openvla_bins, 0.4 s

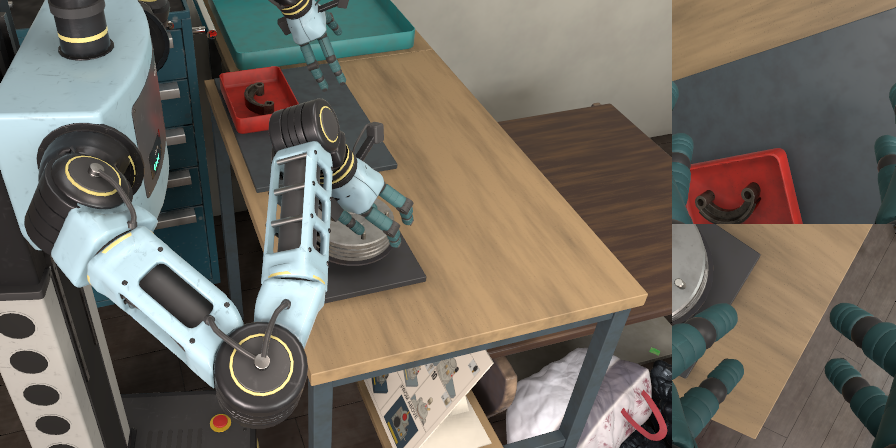R 65 -2 1065, 47 50 73, 73 25 -64, 50, tips 19 -33 131, 19 33 131, -19 33 131, -19 -33 131. L -11 -323 1442, 42 48 77, 5 83 -55, 112, tips 18 66 131, 19 -66 131, -19 -66 131, -19 66 131. Base. Camera 887, 2 -76 -65

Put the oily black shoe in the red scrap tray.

done
